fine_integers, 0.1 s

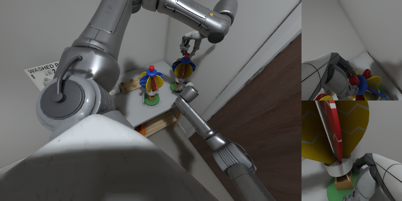R 660 262 792, 17 66 -74, 97 -24 1, 71, tips 12 8 134, 26 95 136, 9 95 134, -11 44 70. L 667 283 1045, 0 0 -100, -23 -97 0, 25, tips 15 -30 134, 26 -71 136, 7 -72 135, -11 -43 71. Base. Head 43 54. Camera 106 51 1361, 43 41 -81, 69 -73 0
66017,26202,79193,-20199,-15961,-7981,7064,1160,778,13360,2559,9456,13567,935,9468,13436,-1060,4368,6981,66708,28258,104476,-31159,3706,-31,2534,1514,-2989,13435,2556,-7123,13569,692,-7163,13543,-1090,-4331,7118,0,0,0,7567,9393

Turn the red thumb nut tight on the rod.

66161,26060,77918,-20325,-16014,-7934,7171,1159,683,13384,2552,9422,13564,697,9464,13549,-1062,4367,6991,66830,28353,104369,-31165,3707,0,1802,1565,-3288,13435,2556,-7023,13569,692,-6584,13547,-1093,-4298,7118,1,-1,-2,7564,9393
